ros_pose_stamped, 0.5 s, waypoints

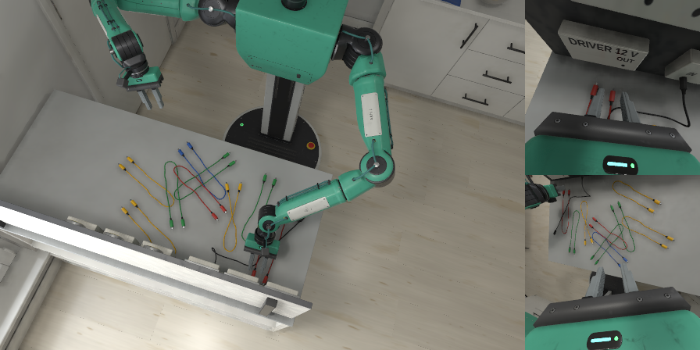R 437 -336 344, 28 35 -90, 30 -92 -26, 30. L 781 131 67, 64 3 -77, 4 -100 -1, 31. Base. Camera 1031 149 1468, -39 -7 -92, -30 95 6
right_pose: {position: {x: 0.4371, y: -0.3360, z: 0.3445}, orientation: {x: -0.965, y: -0.130, z: -0.164, w: 0.159}}
right_gripper: {position: 0.0304}
left_pose: {position: {x: 0.7813, y: 0.1310, z: 0.0671}, orientation: {x: -0.940, y: -0.014, z: -0.340, w: 0.013}}
left_gripper: {position: 0.0310}
base: {forward: 0.0000, left: 0.0000, turn_left: 0.000}

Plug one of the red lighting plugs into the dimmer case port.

right_pose: {position: {x: 0.4366, y: -0.3361, z: 0.3446}, orientation: {x: -0.965, y: -0.130, z: -0.164, w: 0.159}}
left_pose: {position: {x: 0.7815, y: 0.1265, z: 0.0120}, orientation: {x: -0.939, y: -0.010, z: -0.343, w: 0.011}}
